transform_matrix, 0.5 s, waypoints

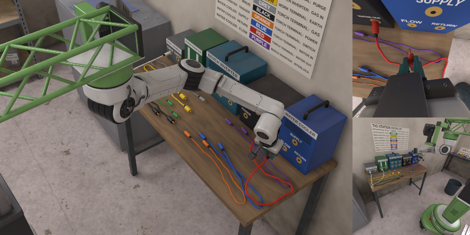R 858 -216 918, 35 7 -93, 21 -98 0, 16. Base. Camera -56 -800 2085, 45 58 -68, 78 -63 -2
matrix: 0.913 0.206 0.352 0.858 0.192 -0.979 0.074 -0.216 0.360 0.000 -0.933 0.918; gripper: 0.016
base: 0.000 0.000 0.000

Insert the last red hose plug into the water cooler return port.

matrix: 0.930 -0.085 0.358 0.905 -0.079 -0.996 -0.033 -0.287 0.359 0.003 -0.933 0.884; gripper: 0.000
